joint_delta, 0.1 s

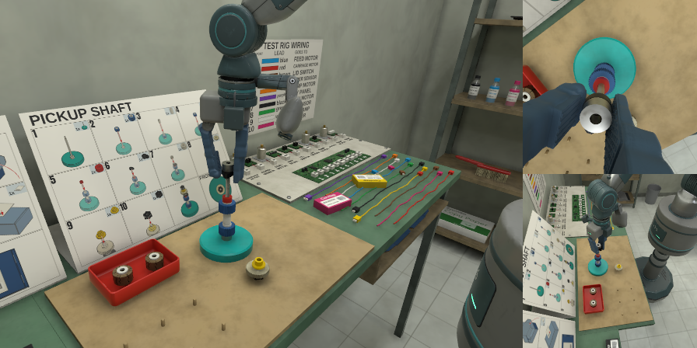R joints -13 38 93 0 48 -105, 610 131 976, 1 0 -100, -89 -47 -1, 23. Torso joints 221. Base. Camera 283 630 1248, 43 -80 -41, -87 -50 6

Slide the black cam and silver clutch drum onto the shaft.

R501504499500497499495 B500500500
